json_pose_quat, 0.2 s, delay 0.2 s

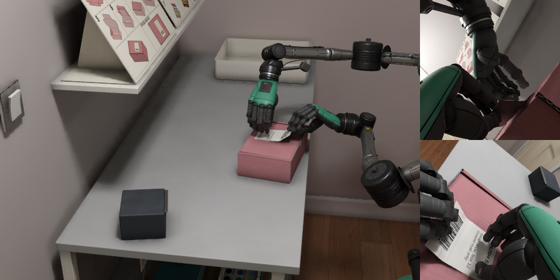R 637 -66 903, 1 0 -100, 17 99 0, 30, tips 15 24 124, 21 69 126, 4 69 126, -12 70 121, -27 72 109. L 563 -56 904, 80 42 -42, -51 11 -85, 0, tips 16 -38 123, 22 -49 125, 5 -51 125, -13 -47 121, -28 -49 109. Base. Camera 498 1596 1706, 17 -87 -45, -98 -18 -2
{"right": {"position": [0.637, -0.066, 0.903], "rotation": [0.003, 0.083, 0.997, -0.001], "gripper": 0.030, "thumb": [0.015, 0.024, 0.124], "index": [0.021, 0.069, 0.126], "middle": [0.004, 0.069, 0.126], "ring": [-0.012, 0.070, 0.121], "little": [-0.027, 0.072, 0.109]}, "left": {"position": [0.563, -0.056, 0.904], "rotation": [0.501, -0.636, 0.553, -0.196], "gripper": 0.000, "thumb": [0.016, -0.038, 0.123], "index": [0.022, -0.049, 0.125], "middle": [0.005, -0.051, 0.125], "ring": [-0.013, -0.047, 0.121], "little": [-0.028, -0.049, 0.109]}, "base": [0.000, 0.000, 0.000]}

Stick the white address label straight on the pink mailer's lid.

{"right": {"position": [0.638, -0.063, 0.883], "rotation": [0.005, 0.083, 0.997, 0.001], "thumb": [0.015, 0.025, 0.125], "index": [0.021, 0.070, 0.126], "ring": [-0.012, 0.069, 0.121], "little": [-0.028, 0.072, 0.110]}, "left": {"position": [0.562, -0.056, 0.898], "rotation": [0.497, -0.637, 0.558, -0.189], "thumb": [0.017, -0.047, 0.120], "index": [0.021, -0.042, 0.122], "middle": [0.004, -0.048, 0.124], "little": [-0.027, -0.050, 0.109]}}
